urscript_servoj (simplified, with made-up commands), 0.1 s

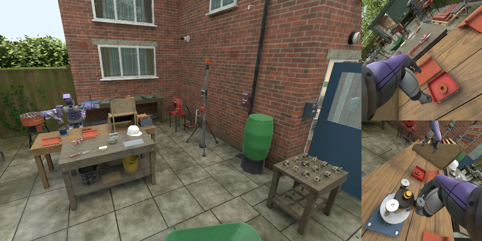R joints 128 45 -86 82 121 -74 -51, 556 -139 975, 0 1 -100, 6 100 1, 26, tips 15 26 124, 24 67 125, 6 66 125, -10 40 66. L joints 140 66 -89 127 69 -84 60, 495 231 1004, 3 9 -100, -100 -1 -3, 49, tips 15 -3 124, 15 -90 125, 6 -44 74, -10 -40 66. Torso joints 335. Base. Camera 4045 544 2097, -85 40 -34, 42 91 1
right: servoj([2.2415, 0.7889, -1.4978, 1.4323, 2.1204, -1.2987, -0.8932])
right: rq_move(187)
right: set_thumb([0.015, 0.026, 0.124])
right: set_index([0.024, 0.067, 0.125])
right: set_middle([0.006, 0.066, 0.125])
right: set_ring([-0.010, 0.040, 0.066])
left: servoj([2.4442, 1.1524, -1.5617, 2.2213, 1.2084, -1.4697, 1.0516])
left: rq_move(124)
left: set_thumb([0.015, -0.003, 0.124])
left: set_index([0.015, -0.090, 0.125])
left: set_middle([0.006, -0.044, 0.074])
left: set_ring([-0.010, -0.040, 0.066])
set_torso([0.335])
set_base([0.000, 0.000, 0.0000])

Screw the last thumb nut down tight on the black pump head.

right: servoj([2.2164, 0.6892, -1.4643, 1.2655, 2.1882, -1.4958, -1.1922])
right: rq_move(202)
right: set_thumb([0.015, 0.030, 0.124])
right: set_index([0.024, 0.065, 0.125])
right: set_middle([0.006, 0.063, 0.125])
right: set_ring([-0.010, 0.040, 0.065])
left: servoj([2.4419, 1.1526, -1.5631, 2.2233, 1.2063, -1.4687, 1.0540])
left: set_index([0.015, -0.091, 0.125])
set_torso([0.336])
